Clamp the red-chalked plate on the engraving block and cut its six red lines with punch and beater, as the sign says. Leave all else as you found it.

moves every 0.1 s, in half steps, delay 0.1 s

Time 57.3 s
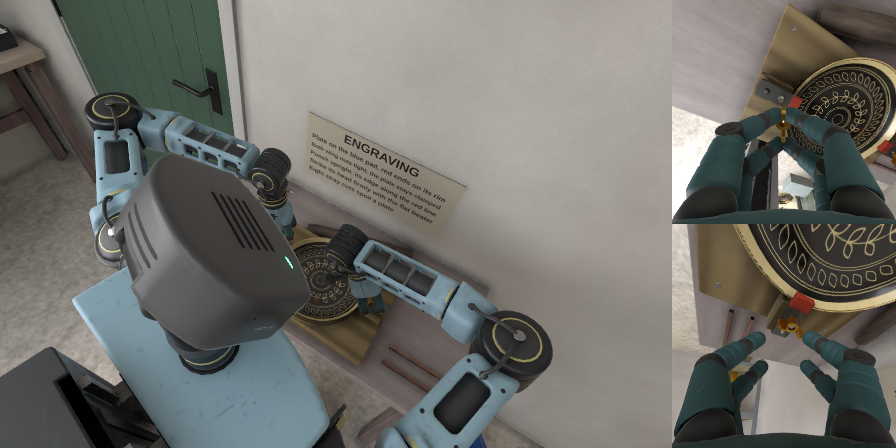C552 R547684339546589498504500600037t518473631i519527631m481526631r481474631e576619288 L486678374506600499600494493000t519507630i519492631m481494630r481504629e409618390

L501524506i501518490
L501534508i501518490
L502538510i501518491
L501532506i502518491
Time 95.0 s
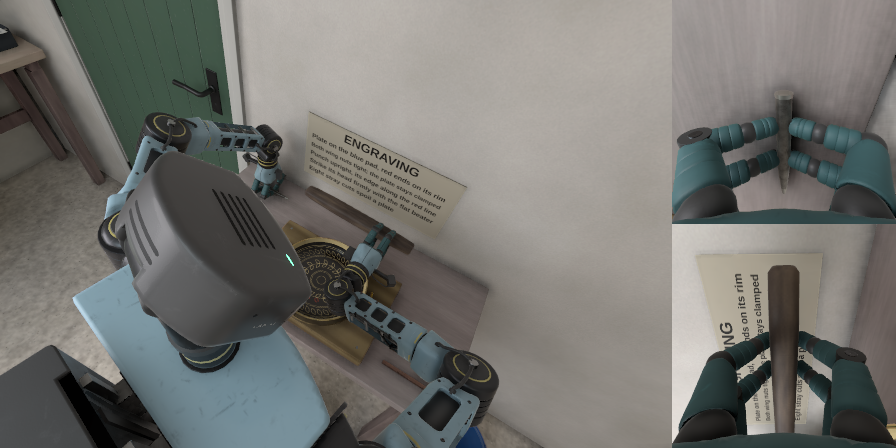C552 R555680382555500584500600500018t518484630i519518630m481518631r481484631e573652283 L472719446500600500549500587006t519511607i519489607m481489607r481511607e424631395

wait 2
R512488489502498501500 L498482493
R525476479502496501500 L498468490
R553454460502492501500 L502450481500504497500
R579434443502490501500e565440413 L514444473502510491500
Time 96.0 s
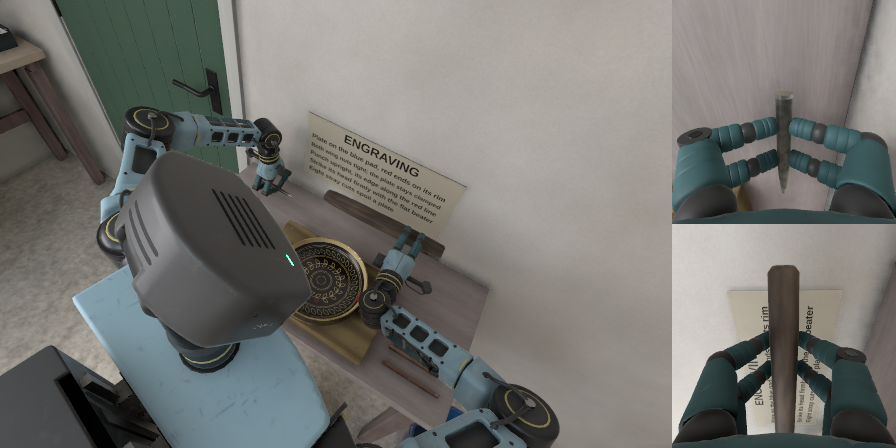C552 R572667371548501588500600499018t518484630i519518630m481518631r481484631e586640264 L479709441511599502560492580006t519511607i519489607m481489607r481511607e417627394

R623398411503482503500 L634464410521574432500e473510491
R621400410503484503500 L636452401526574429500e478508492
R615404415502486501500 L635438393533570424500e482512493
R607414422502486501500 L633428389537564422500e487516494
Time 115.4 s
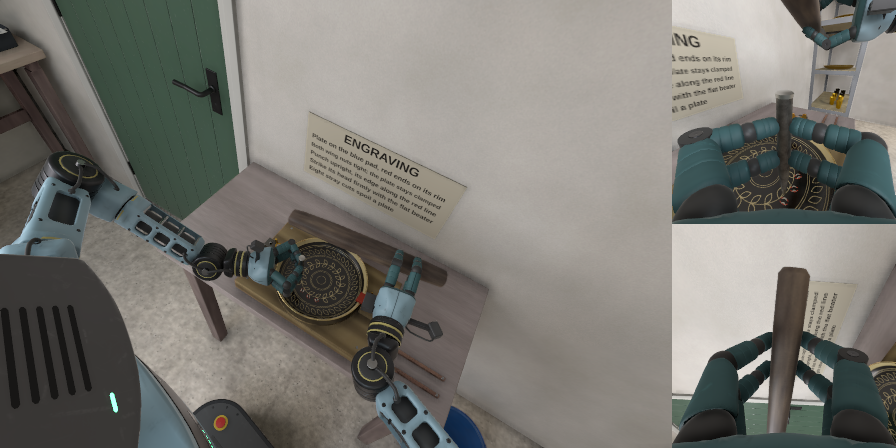C552 R552642337539500592506600498018t518486630i519520631m481517630r481482630e566625219 L505676352600500498498501400006t519511608i519489607m481489607r481511607e388636366

R488518531505532509500 L483450499
R491514518505522507500 L490468497
L495482496
hold
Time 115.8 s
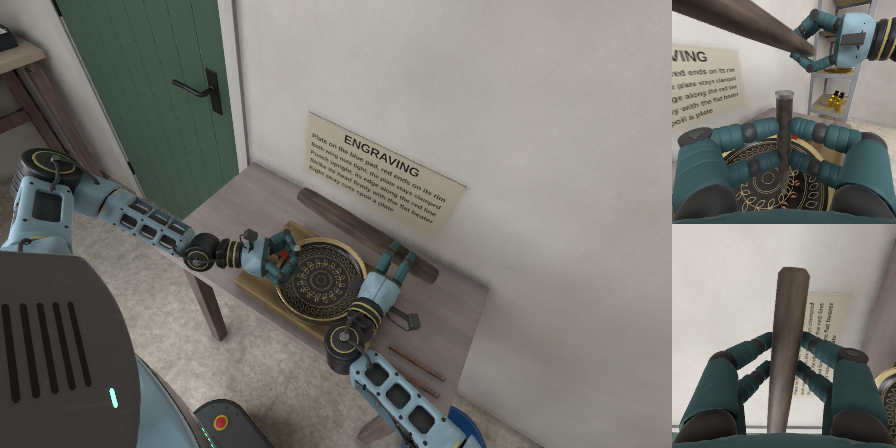C552 R551644342554500584502600499018t518486630i519520631m481517630r481482630e565628234 L503669352600500498498501400006t519511608i519489607m481489607r481511607e381633364

hold
hold
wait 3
L501500496
hold
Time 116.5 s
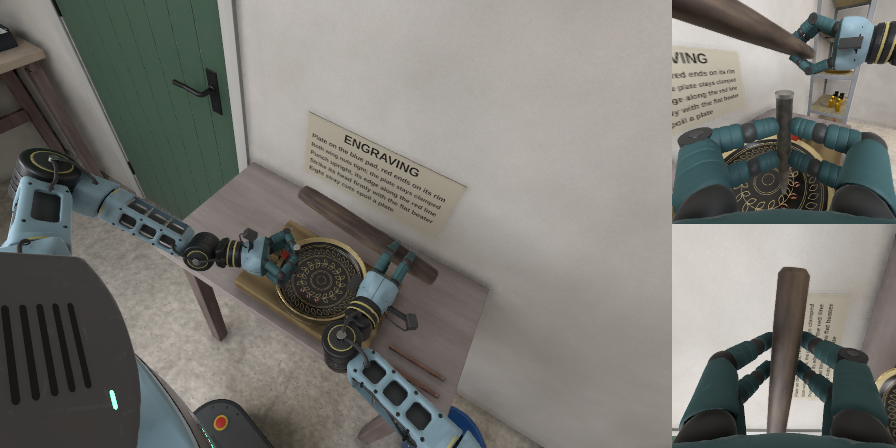C552 R551644342555500583502600499018t518486630i519520631m481517630r481482630e565628236 L503668352600499498498501400006t519511608i519489607m481489607r481511607e381633364

hold
hold
B501500500
B507500500
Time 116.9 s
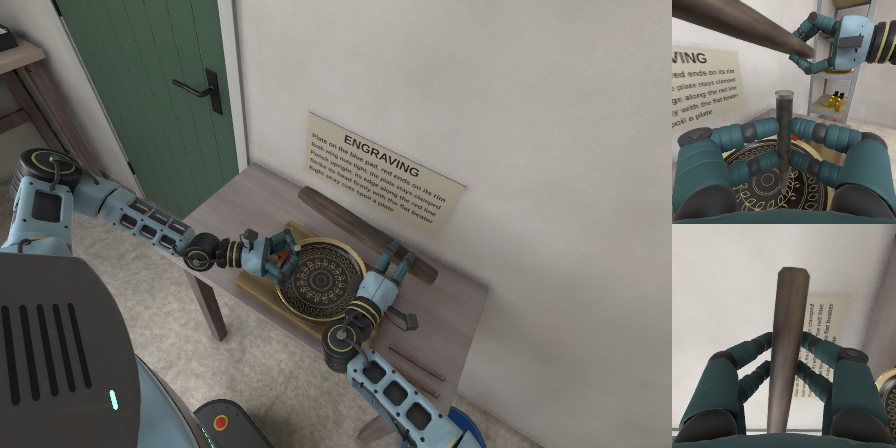C552 R551644342555500583502600499018t518486630i519520631m481517630r481482630e565628236 L503668352600499498498501400006t519511608i519489607m481489607r481511607e381633364

B518500500
B531500500
B540500500
B546500500
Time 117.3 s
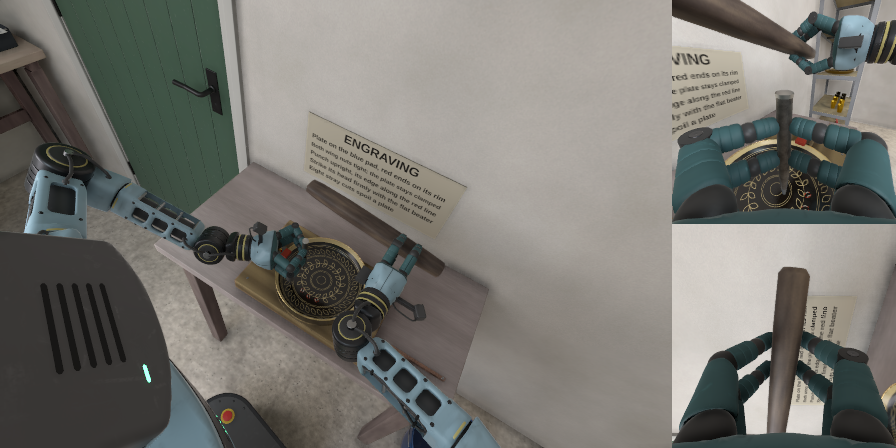C552 R557644349555499584502600500018t518486630i519520631m481517630r481482630e570628241 L509668358600499498498501400006t519511608i519489607m481489607r481511607e387633369

B548500499
L497496495 B545500499
B538500500
B528500500
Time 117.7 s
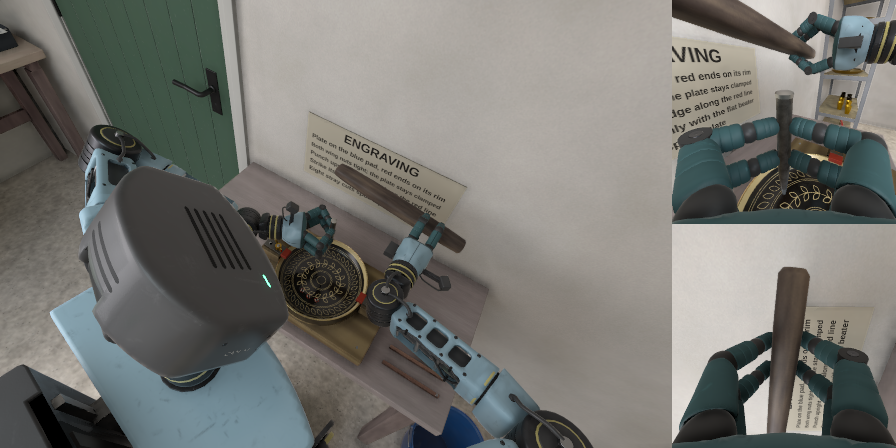C552 R572645364555500583501600499018t518486630i519520631m481517630r481482630e584628256 L524669374600500497497501400006t519511608i519489607m481489607r481511607e401633384

B516500500
hold
hold
hold
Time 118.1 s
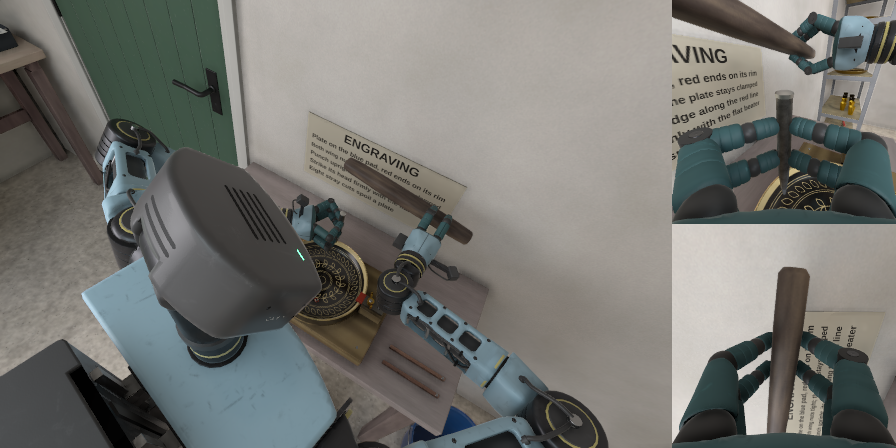C552 R576644368555500583502600499018t518486630i519520631m481517630r481482630e589628262 L528668378600499497497501400006t519511608i519489607m481489607r481511607e406633390

hold
hold
hold
hold
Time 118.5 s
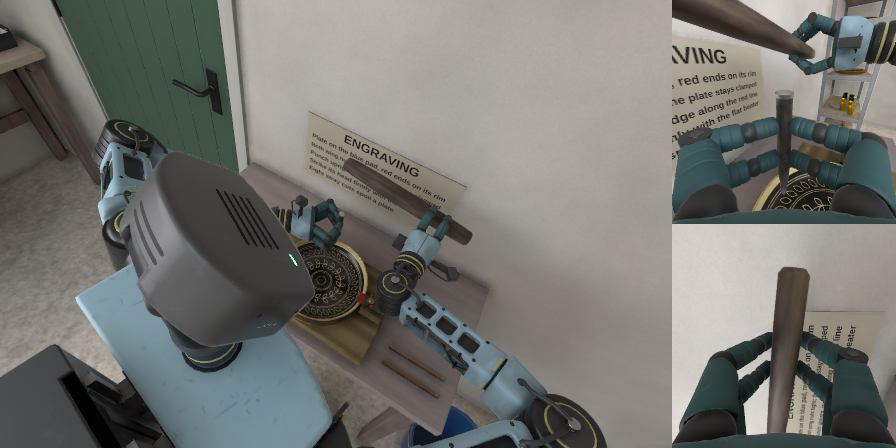C552 R576644368555500583502600499018t518486630i519520631m481517630r481482630e589628262 L528669378600499497497501400006t519511608i519489607m481489607r481511607e406633390

hold
Rt501525487i500453462m500459472r500547459
hold
hold
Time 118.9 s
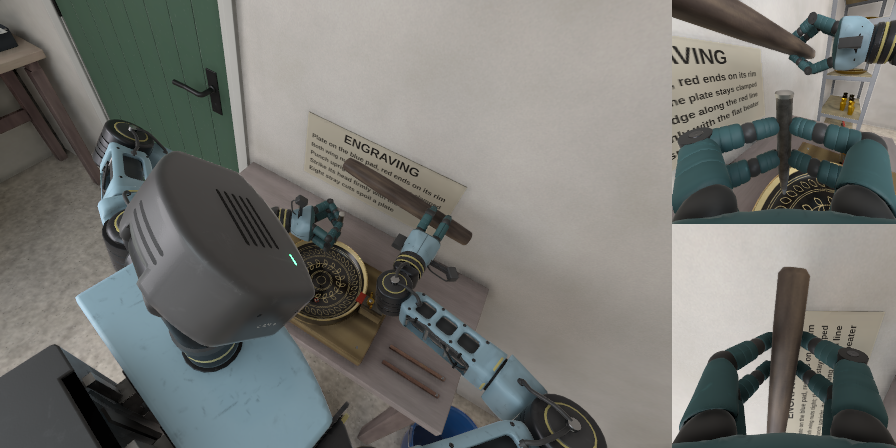C552 R575644368555499583502600499018t518486630i519520631m481517630r481482630e589628262 L528668377600499497497501400006t519511608i519489607m481489607r481511607e406633390

hold
Le492516494
Le488526490
Le483532486
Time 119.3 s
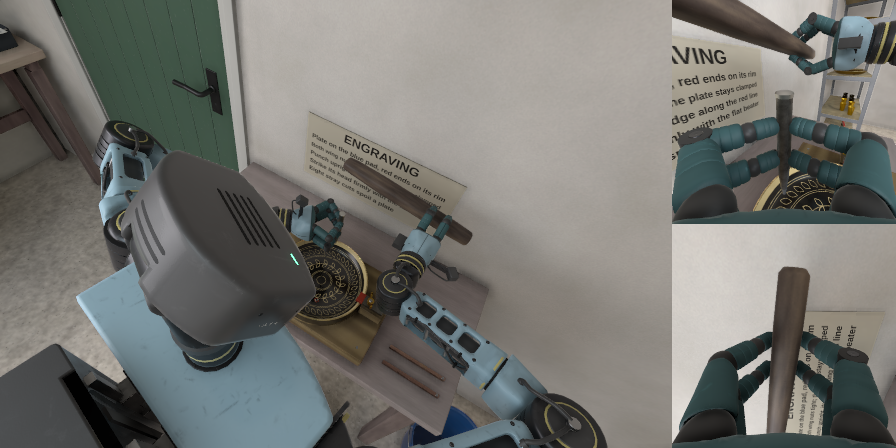C552 R575644368555500583502600499018t518486630i519520631m481517630r481482630e589628262 L528668378600499497497501400006t519511608i519489607m481489607r481511607e406633389

Le486532486
Le488532486
Rr500547460 Le484532485
Le487532484
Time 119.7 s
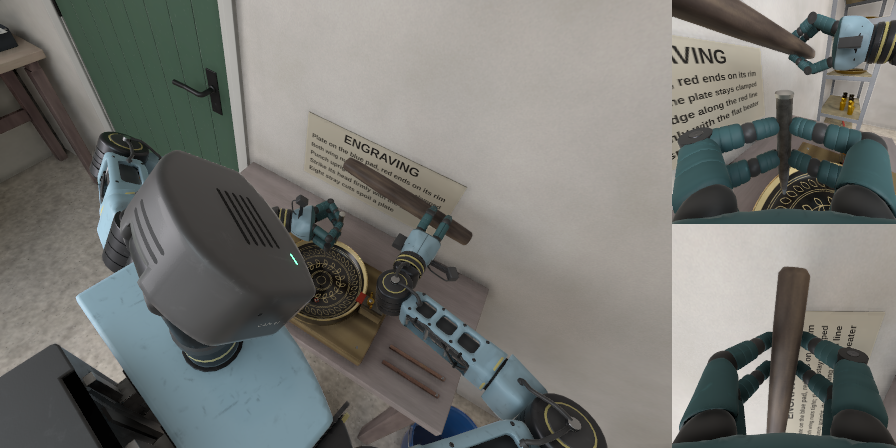C552 R575644368555500583502600499018t518486630i519520631m481517630r481482630e589628262 L528668378600499497497501400006t519511608i519489607m481489607r481511607e403639387

Le488534483
Le489536481
Le488540477
L500498497e486542476
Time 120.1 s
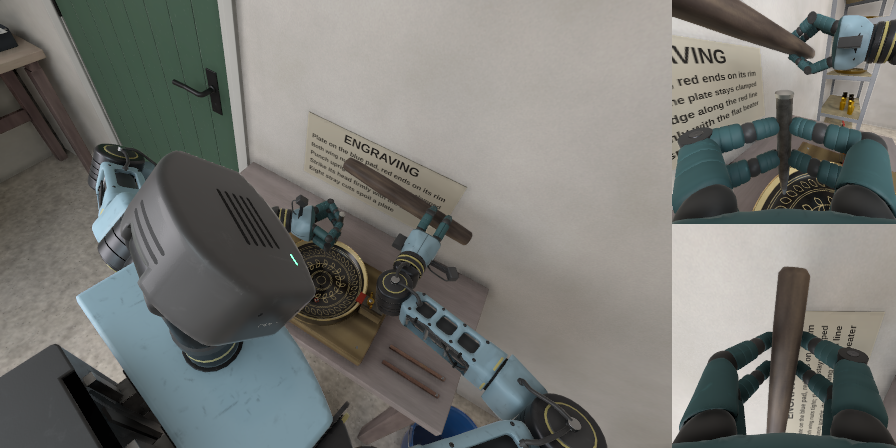C552 R575644368555500583502600499018t518486630i519520630m481517630r481482630e589628262 L528668377600500497497501400006t519511608i519489607m481489607r481511607e401644384

Le489546473
Le488548470
Le489546468
Le491542470
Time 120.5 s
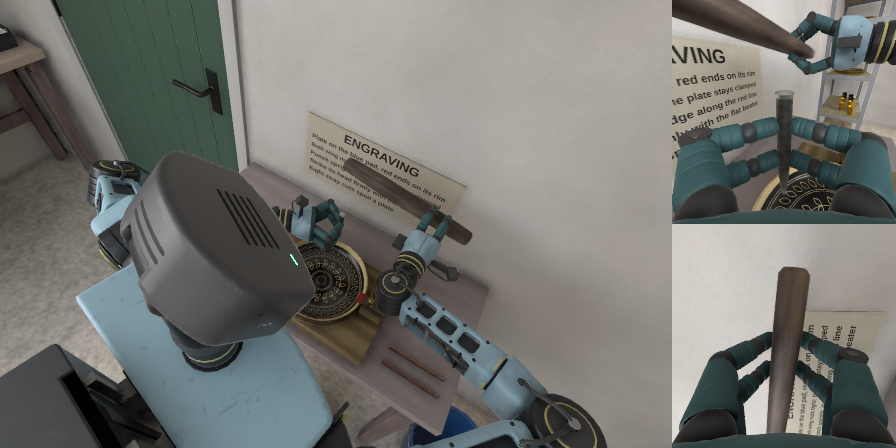C552 R575644368555500583502600499018t518486630i519520630m481517630r481482630e589628262 L528668377600499497497501400006t519511608i519489607m481489607r481511607e398651380

Le494536475
L498500506496498502500t500487489m500519483
L497506516491494508500
L494516539479488516500
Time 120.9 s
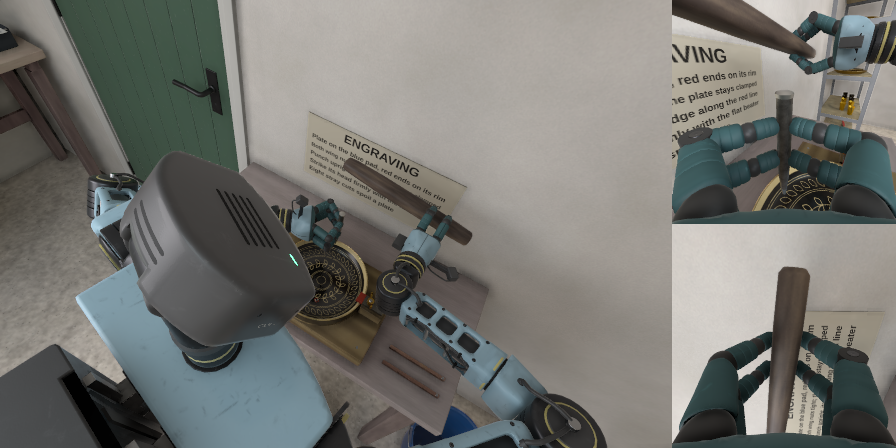C552 R575644368555500583502600499018t518486630i519520630m481517630r481482630e589628262 L528669378600500498498499400006t519511607i519489607m481489607r481511607e397657376

L490532566465480528500e497514487
L483542594449472538500e501520486
L473552617437462547500e507528485
L462556624427452549500e513534484
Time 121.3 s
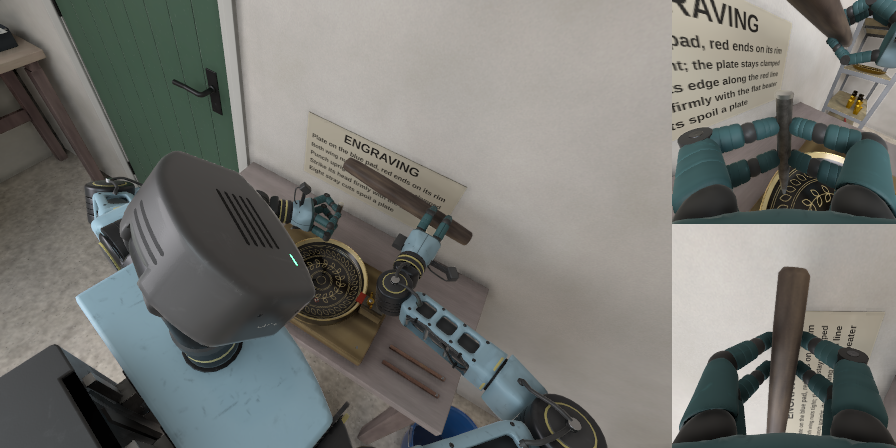C552 R575644368555500583502600499018t518486630i519520630m481517630r481482630e589628262 L526674390598517507511479403006t519511607i519489607m481489607r481511607e397658374

L451556622425446548500
L439552618425440545500
L431548611426434543500
L424544601429430540500
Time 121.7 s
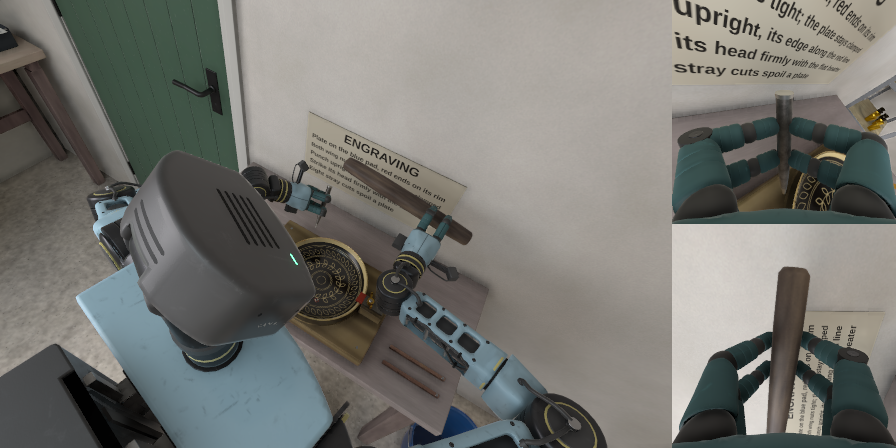C552 R575644368555500583502600499018t518486630i519520630m481517630r481482630e589628262 L518685411585548521546448428006t519511607i519489607m481489607r481511607e398662372

L420538592432426540500e524488527
L416532582434424537500e523482532
L411526572437422537500
L407520561441420535500
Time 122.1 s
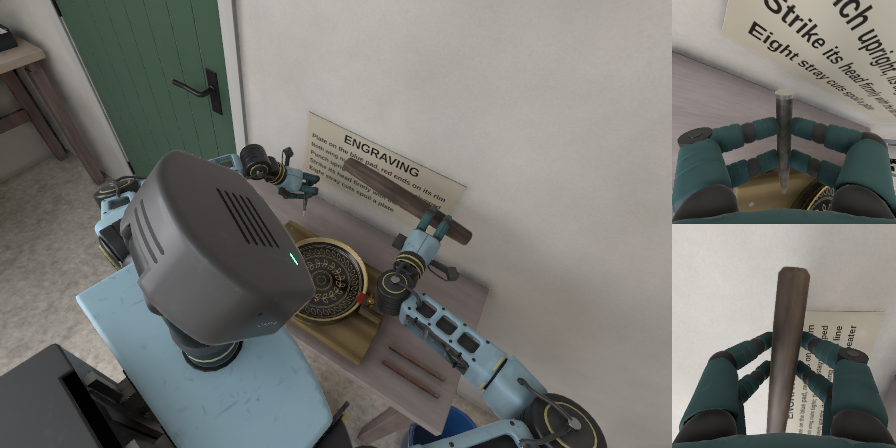C552 R575644368555500583502600499018t518486630i519520630m481517630r481482630e589628262 L504692426562574527578442477006t519511607i519489607m481489607r481511607e402661376

L406514553443416536500
L405508544446414536500
L406500534448412535500
L406494524450412537500
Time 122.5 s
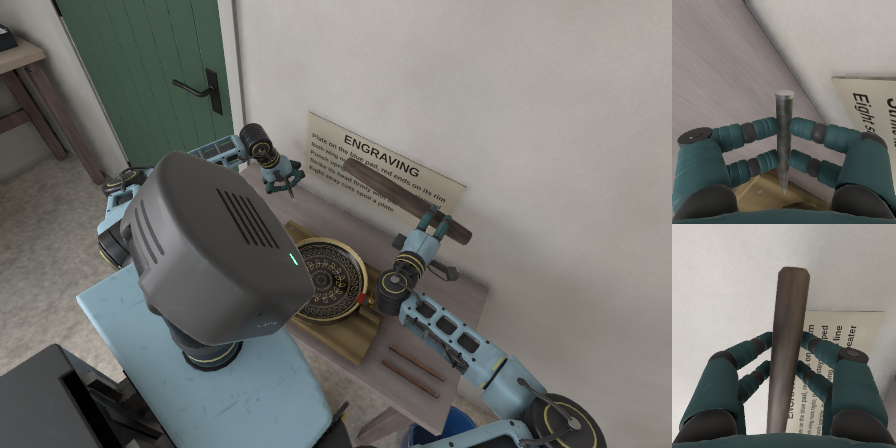C552 R575644368555500583502600499018t518486630i519520630m481517630r481482630e589628262 L487696436534591522585460535006t519511607i519489607m481489607r481511607e405659380

L407494513453412539500
L423502513460418537500
L448520523469436532500
L478544534480456522500
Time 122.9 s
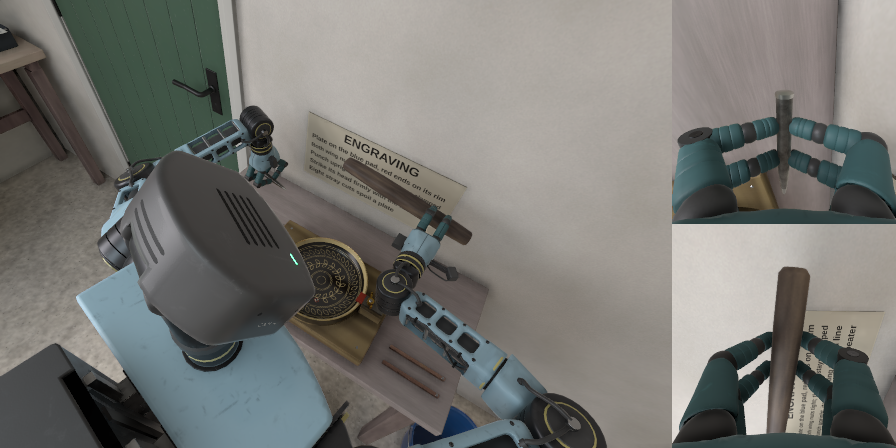C552 R575644368555500583502600499018t518486630i519520630m481517630r481482630e589628262 L472696439508599506561490579006t519511607i519489607m481489607r481511607e411657384

L503570541
L515584538
L517582527500498503500
L512568514
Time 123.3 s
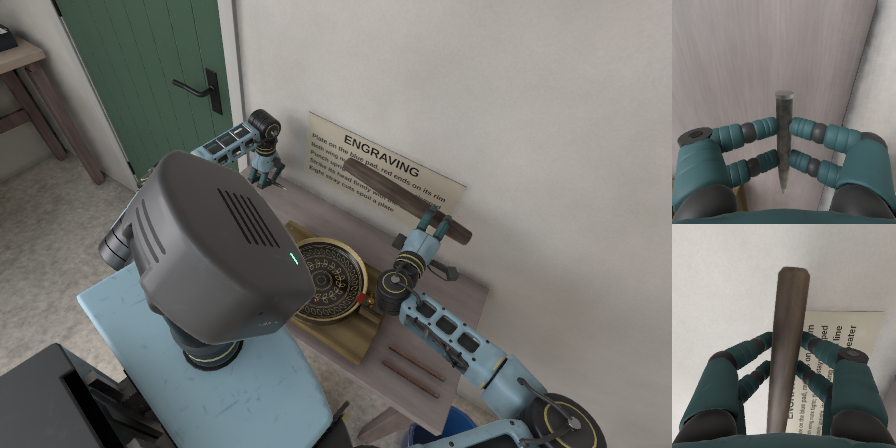C552 R575644368555500583502600499018t518486630i519520630m481517630r481482630e589628262 L472708445500600499549501587006t519511607i519489607m481489607r481511607e421658387

L507550503
Rt500525488i500453461m500460473 L503536500
L501526498
L500518497t500492494i500512490m500512491r500488490e509512495
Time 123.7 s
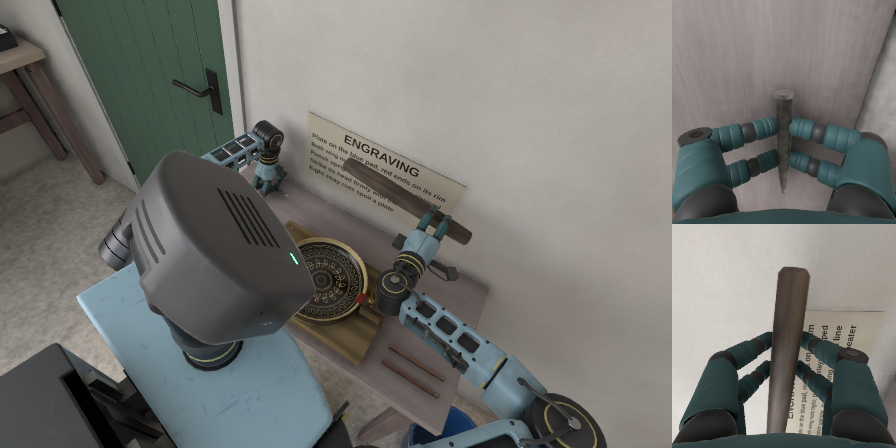C552 R575644368555500583502600499018t518486630i519520630m481517630r481482630e589628262 L473717447500600500549501587006t519511607i519489607m481489607r481511607e425661387

Lt500499499i500501499m500501499r500499499
Lt500502500i500498500m500498500r500502500
Lt500504500i500496500m500496500r500504500
Lt500507500i500494500m500493500r500506500
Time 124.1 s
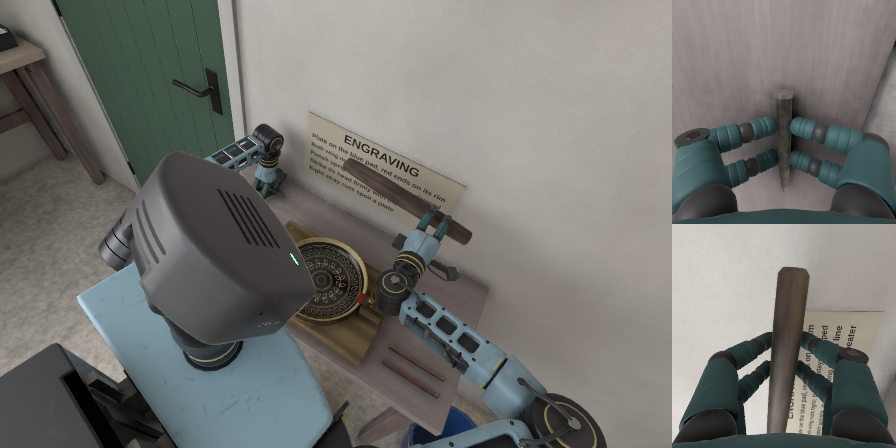C552 R575644368555500583502600499018t518486630i519520630m481517630r481482630e589629262 L473719447500600500550500587010t519513608i519487608m481487608r481513608e426662386

Lt500507500i500493500m500493500r500507500
Lt500505501i500495501m500495501r500505501
Lt500502501
hold
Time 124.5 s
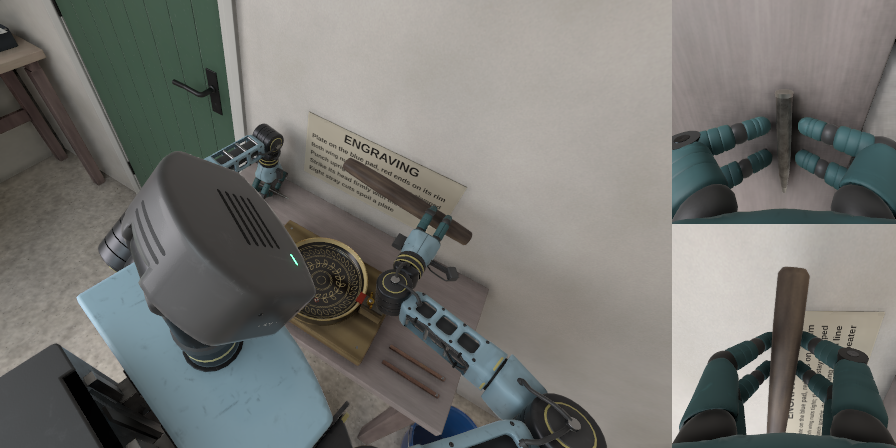C552 R575644368555500583502600499018t518486630i519520630m481517630r481482630e589629262 L473719447500600500550500587024t519520609i519480609m481480609r481520609e426662386

L500498497
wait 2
L500488497
L500474497
L500452497
L500436497
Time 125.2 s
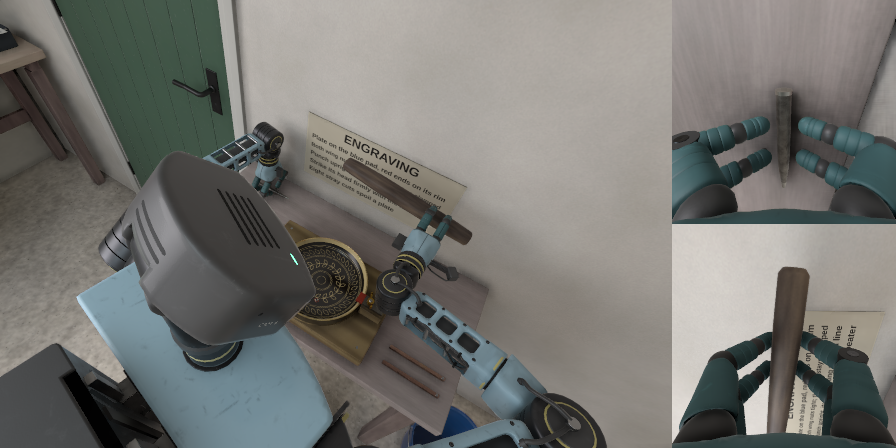C552 R575644368555500583502600499018t518486630i519520630m481517630r481482630e589629262 L473717447500600500550500587024t519520609i519480609m481480609r481520609e425662386

L498438496
L498450496
L500470497
L500484497
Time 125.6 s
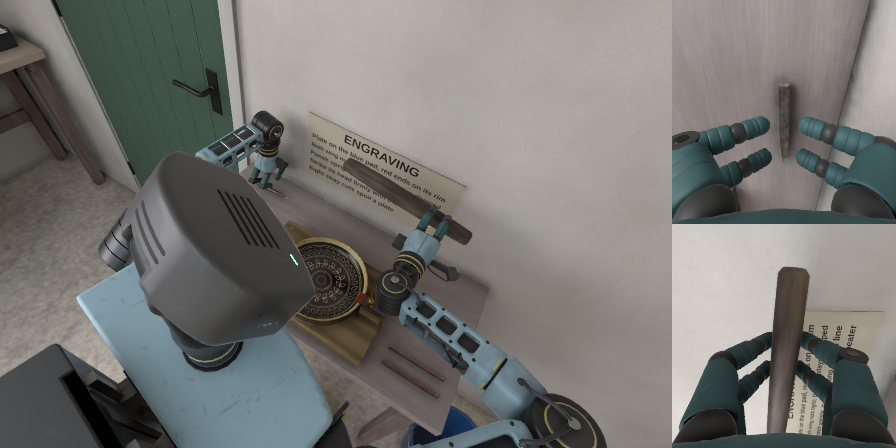C552 R575644368555500583502600499018t518486630i519520630m481517630r481482630e589629262 L473707447500600500550500587024t519520609i519480609m481480609r481520609e424659387

hold
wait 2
Lt500500501i500500501r500500501
Lt500505507i500495507m500494507r500505507
Lt500518518i500481518m500480518r500519518
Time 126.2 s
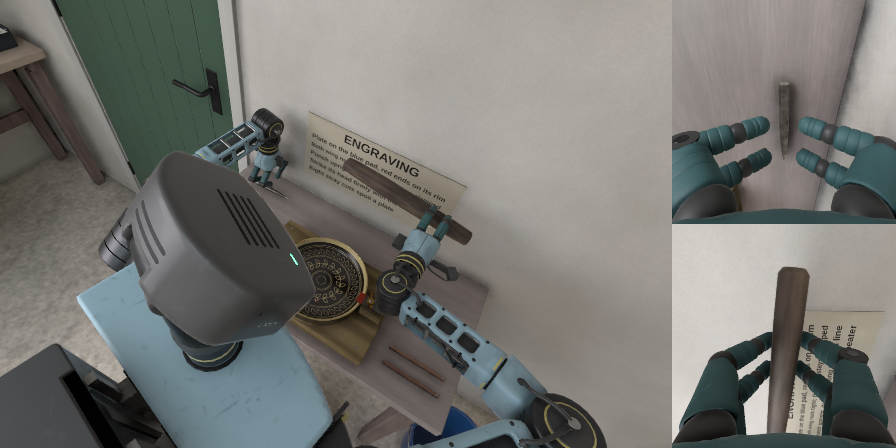C552 R575644368555500583502600499018t518486630i519520630m481517630r481482630e589629262 L473706447500600500550500587024t519520609i519480609m481480609r481520609e424658388

Lt500534521i500464522m500464522r500536522
Lt500538514i500463516m500464516r500537516
Lt500526505i500470506m500470506r500531506
Lt500514500r500517500
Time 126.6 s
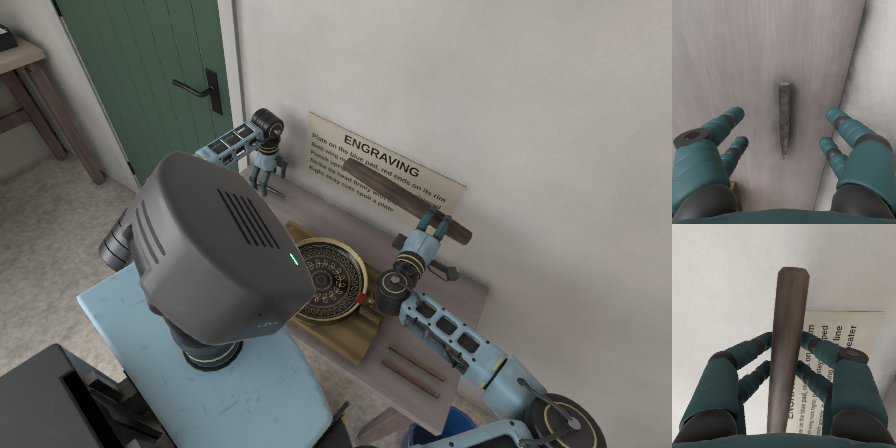C552 R575644368555500583502600499018t518486630i519520630m481517630r481482630e589629262 L473706447500600500550500587095t519557631i519446632m481446631r481554632e424659388

Lt500506500
Li500497500m500497500
R498500496 L500496497t500495500i500507500m500507500r500493500
R493508502 L500482497t500488500i500513500m500513500r500487500
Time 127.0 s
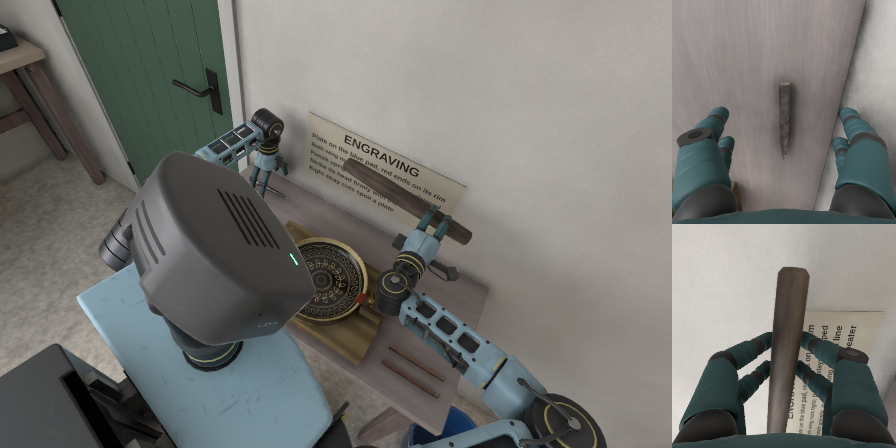C552 R575644368555500583502600499018t518486630i519520630m481517630r481482630e589629262 L473706447500600500550500587112t519566631i519434631m481434631r481566631e424659388

R484524507500500500500 L500460497t500488500
R469552519498500499500 L498424499t500489500i500511500m500512500r500489500
R455578530498500496500 L500388497500502500500t500488500i500512500m500512500r500488500
R439604541497500495500 L502356494t500488500i500512500m500512500r500488500e499434527
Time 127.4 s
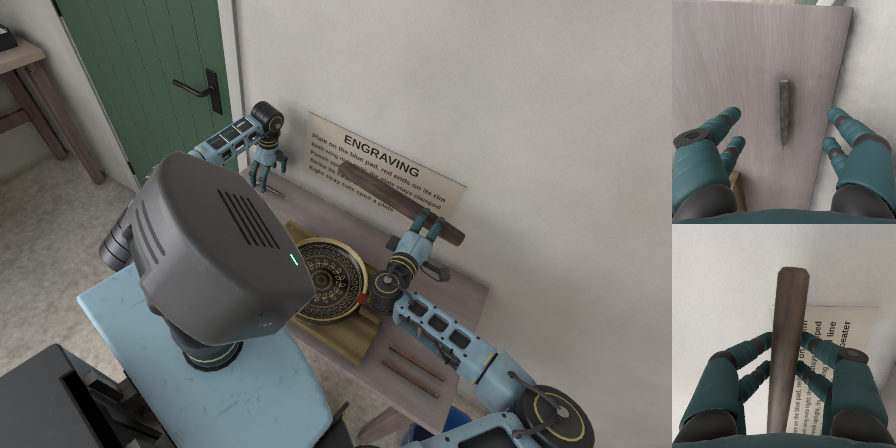C552 R572650370555500583503600499018t518486630i519520630m481517630r481482630e588631265 L473699447500600500550500587087t519552631i519448631m481448631r481552631e424657389

R431618547495500493500 L510340485500504500500t500489500i500511500m500512500r500488500e496416530
R430620546495500493500 L527344460t500490500i500511500m500511500r500489500e497410529
R433610541 L549362429t500491499i500514499m500514499r500486499e498416522
R448584530497498497500 L573402397498502499500t500496500i500504500m500504500r500496500e505434517
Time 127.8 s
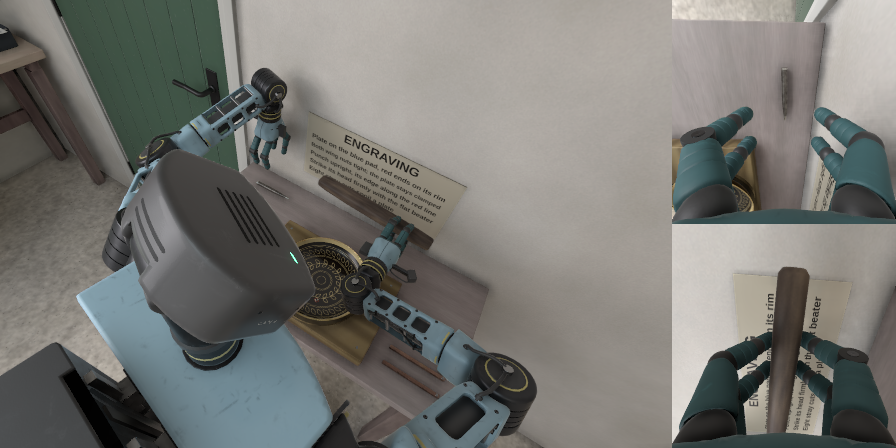C552 R561669379556499583507600496018t518486630i519520630m481517630r481482630e581641279 L476674444500600501551499586060t519538631i519461631m481462631r481539631e423645393

R464558520 L590442375t500490499i500514498m500514498r500486498e513446513
R480530509 L605474366497504500500t500501500i500498500m500498500r500502500e530460511
R490514502499500502500 L616490365t500502500e550460512
Rt501525488i500453460 L626498373m500494501e572456512
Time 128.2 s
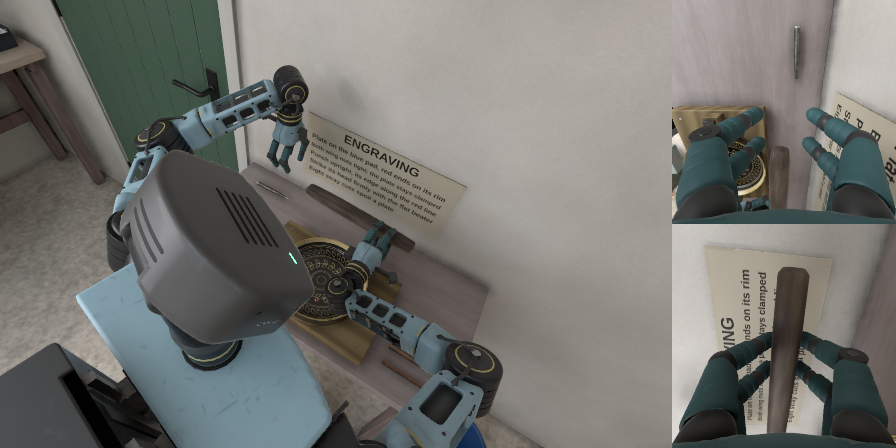C552 R555679382555500583509599495018t518486630i519520630m481517630r481482630e574648286 L491664425500600501552499585046t519532631i519470631m481470630r481530631e424635395

L635500383498502499500e596464508
L645500393498504499500r500501500e615470500
L650500403e633468491
L649500414
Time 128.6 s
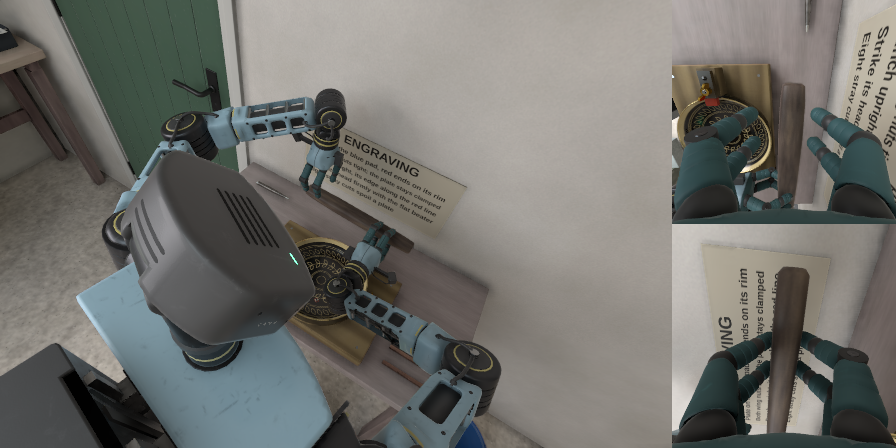C552 R555679382555500583508599494018t518486630i519520630m481517630r481482630e574649286 L514664407499600501554500584054t519535631i519465631m481465631r481535631e438629397

L637500426500502497500
L609498441
L575500458
L541500474
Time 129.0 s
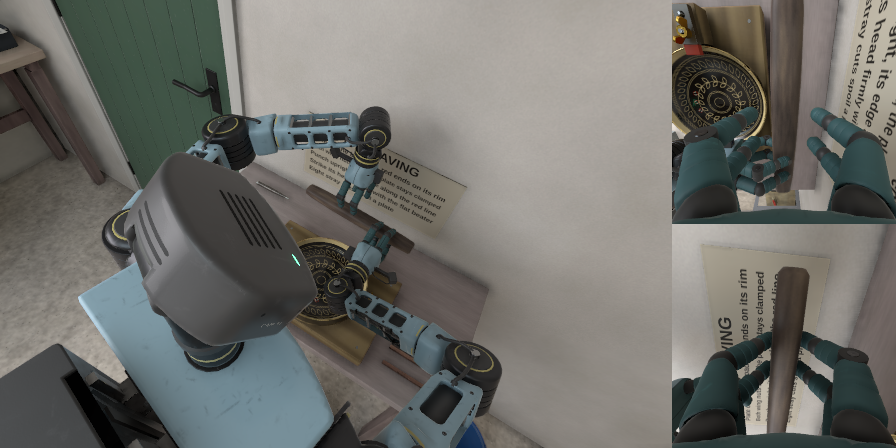C552 R556679382555500583508599494018t518486630i519520630m481517630r481482630e574649286 L535664396499600500555500584054t519535631i519465631m481465631r481535631e459625394

L518498487
hold
hold
hold
hold
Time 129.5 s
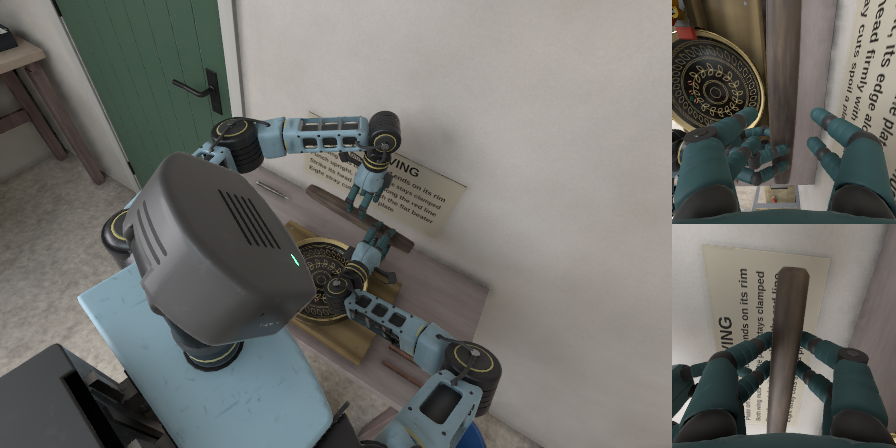C552 R555679382555500583508599494018t518486630i519520630m481517630r481482630e574649286 L539664394500600500555500584054t519535631i519465631m481465631r481535631e464625392

hold
hold
R500496497
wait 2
L500512497
R500498497 L498528496499502502500
L498544496
L498552496
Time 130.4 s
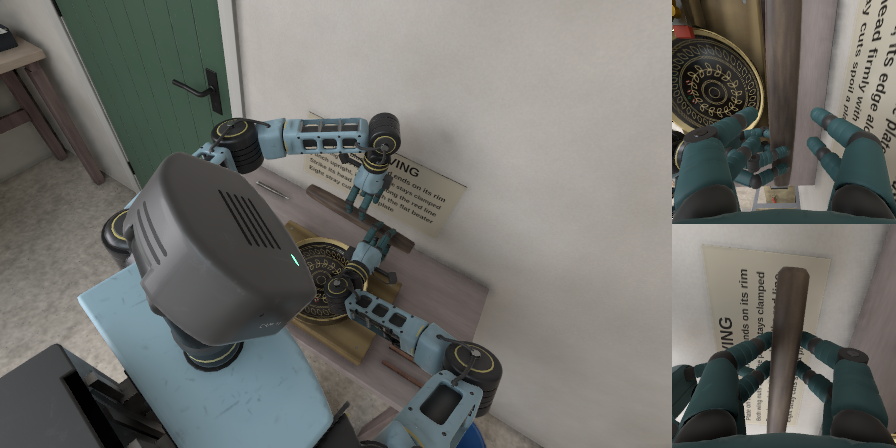C552 R555679382555500583508599494018t518486630i519520630m481517630r481482630e574649286 L539666394500600500555500583054t519535631i519465631m481465631r481535631e464626392

L498552496
L498548496
L498540496
L500532497
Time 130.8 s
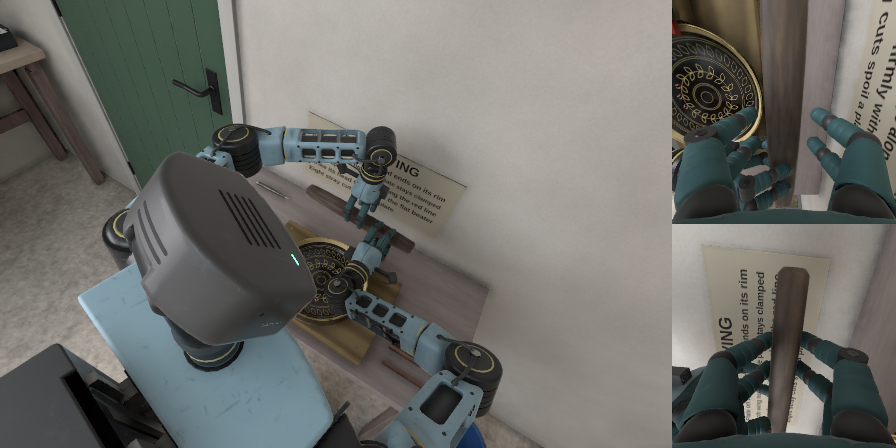C552 R556679382555500583508599494018t518486630i519520630m481517630r481482630e574649286 L539675394499600499556501583054t519535631i519465631m481465631r481535631e463630392

L500522497
hold
hold
Lt500495500i500505500m500505500r500495500
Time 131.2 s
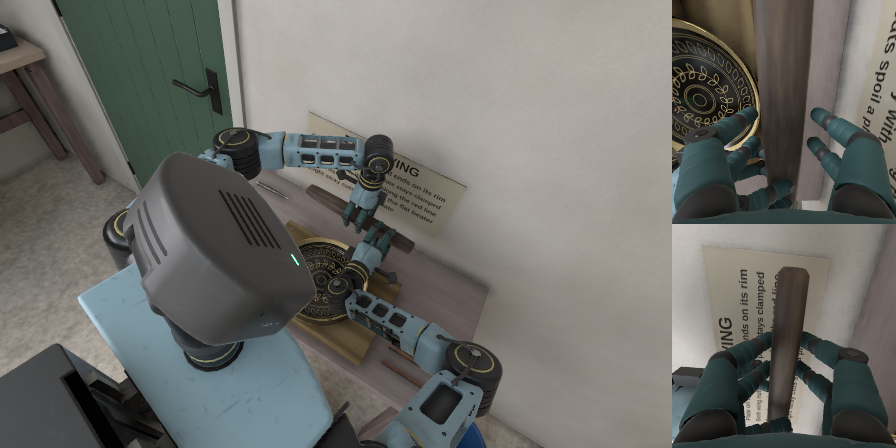C552 R556679382555500583508599494018t518486630i519520630m481517630r481482630e574649286 L539679394499600500556501583054t519535631i519465631m481465631r481535631e463632392

hold
Lt500495500i500505500m500505500r500495500
Lt500495500i500505500m500505500r500495500
Lt500495500i500505500m500505500r500495500
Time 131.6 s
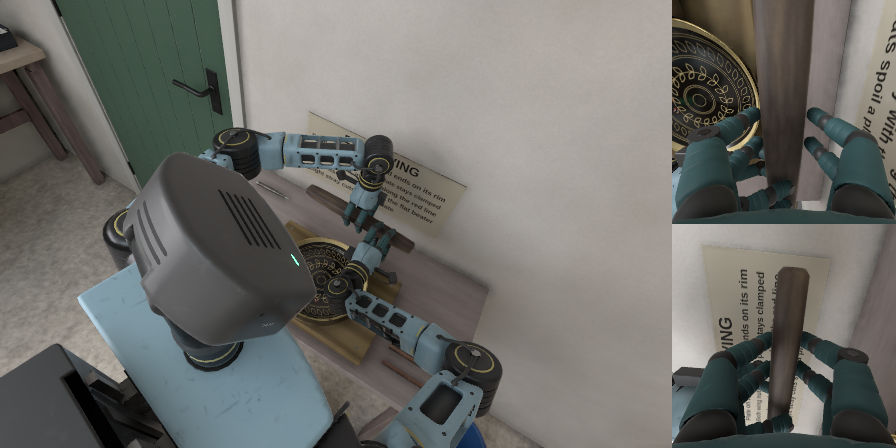C552 R556679382555500583508599494018t518486630i519520630m481517630r481482630e574649286 L539679394499600500556501583046t519531631i519469631m481469631r481531631e463632392

Lt500495500i500505500m500505500r500495500
Lt500495500i500505500m500506500r500495500
Lt500495500i500505500m500506500r500495500
Lt499500500i500501500m500502500r500495500
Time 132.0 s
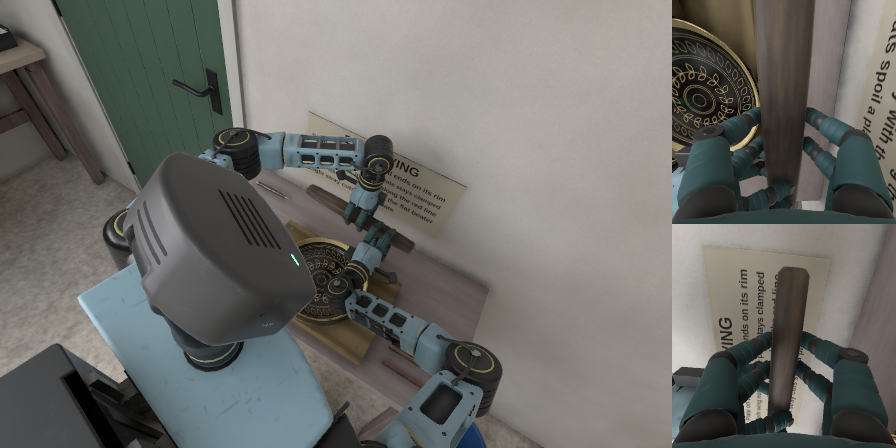C552 R556679382555500583508599494018t519486630i519520630m481516630r481482630e574649286 L539679394499600500556501583035t519525631i519474631m481474631r481526631e463632392

Lt500499499i500502499m500503499r500498499
Lt500495498i500507498m500508497r500494498
Lt500491498i500513497m500513496r500489497
Lt500491498i500514497m500514496r500487497
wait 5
L500496497
hold
hold
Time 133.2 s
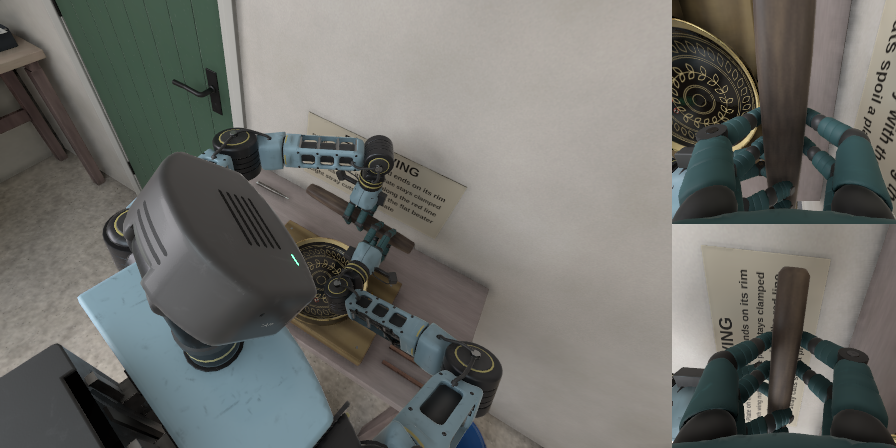C552 R556679382555500583508600494018t519486630i519520630m481516630r481481631e574649286 L539679394499600500556501583030t518523630i519477631m481477631r481523631e463632392

R498498496500500497500t500513495i500471485m500478490r500529485
Rt499500500i500499500m500501500r500501500
Rt500498500i500502500m500502500r500498500
Rt500496500i500504500m500504500r500496500
Rt501487500i500510500m500510500r500490500
